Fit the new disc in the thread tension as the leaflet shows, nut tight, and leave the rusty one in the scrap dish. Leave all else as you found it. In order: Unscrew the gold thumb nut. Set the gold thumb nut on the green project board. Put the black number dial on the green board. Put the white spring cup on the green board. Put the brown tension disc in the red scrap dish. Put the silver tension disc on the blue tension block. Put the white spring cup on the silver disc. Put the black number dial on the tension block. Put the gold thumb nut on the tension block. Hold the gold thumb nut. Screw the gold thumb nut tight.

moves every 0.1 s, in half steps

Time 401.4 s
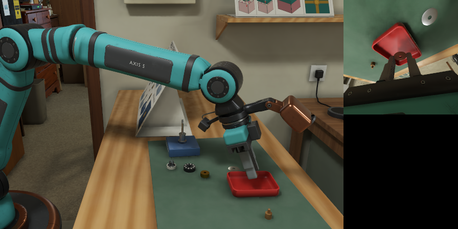C521 R550604417536593487534500594028

R499530502
R499540502
R499538502500500500510
R497524501500500500508
hold
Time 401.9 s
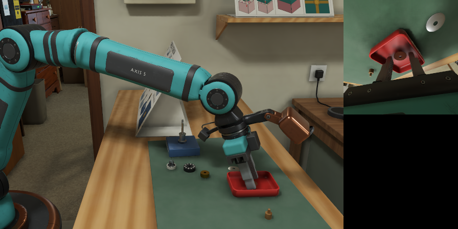C521 R550611417536593488534500594037

R499500502
hold
hold
R499478502
R497460505
R492444523501504503503
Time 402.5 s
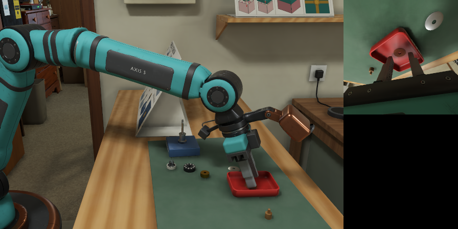C521 R550608417536593488534500594036

R485442543504510505504
R483458561504514508500
R481476564506516509500
R483492558508522513500
R483498547512528515500
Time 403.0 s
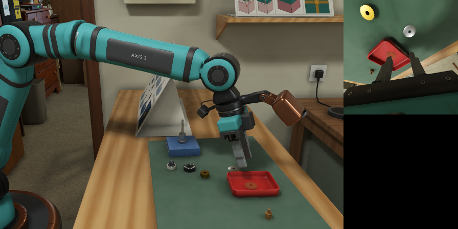C521 R546602429528595488545498589040

R485498540513534516503
R484500538514536519500
R484502535514536519500
R486506532514536519500
R488512528514534519500
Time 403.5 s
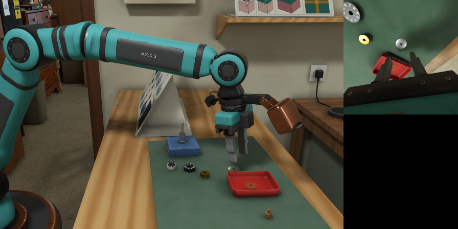C521 R544603436513599492567497575043

R489518524514534519500
R489528519514534519500
R490532515512532518500
R493524510509522511500
R497512505506512506500
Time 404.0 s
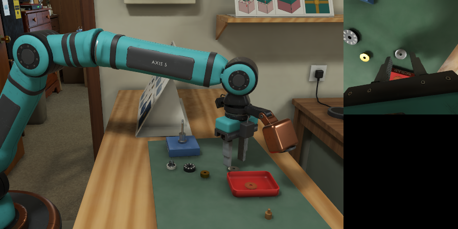C521 R542609439500600500581500558043

hold
hold
hold
hold
R500510500500500500497
R500520500498500499495
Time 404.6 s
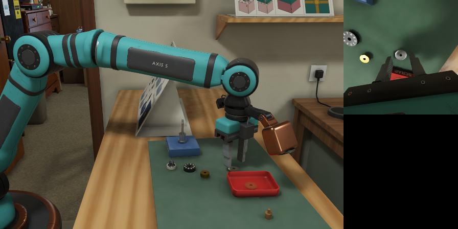C521 R542610439500600500582500557038

R500526500
R500522500
R499510502500500500500
hold
hold
